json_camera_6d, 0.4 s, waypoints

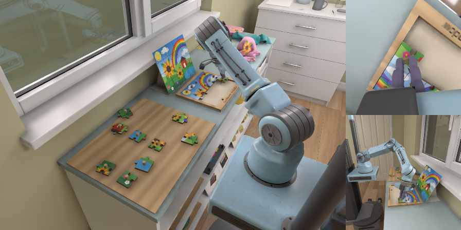R 265 -219 1302, 33 68 66, 23 62 -75, 11. Base. Camera 1504, 0 -77 -63
{"arm": {"position": [0.265, -0.219, 1.302], "rotation": [0.914, -0.402, -0.047, 0.233, 0.617, -0.752], "gripper": 0.011}, "base": [0.000, 0.000, 0.000]}

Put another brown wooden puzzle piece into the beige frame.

{"arm": {"position": [0.265, -0.214, 1.308], "rotation": [0.915, -0.401, -0.047, 0.232, 0.617, -0.752], "gripper": 0.007}, "base": [0.000, 0.000, 0.000]}
